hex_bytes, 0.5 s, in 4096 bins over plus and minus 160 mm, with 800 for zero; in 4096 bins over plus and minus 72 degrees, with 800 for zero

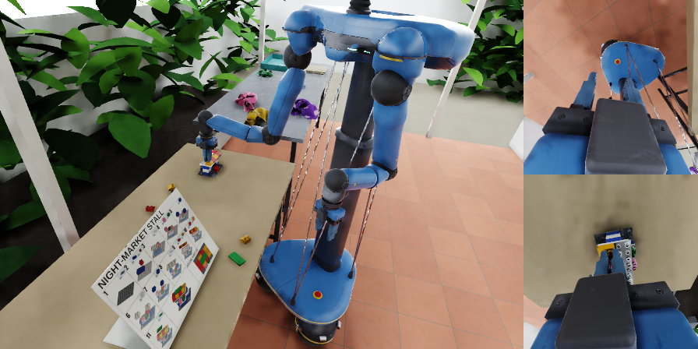R -239 796 1334, -1 100 0, -95 -1 30, 9. L 263 752 788, 0 100 0, -58 0 82, 50. Base. Camera 898, 3 55 83, 100 -5 0

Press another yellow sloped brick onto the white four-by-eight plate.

8237D978C7FB80182BBFE800800800800800800782800800800
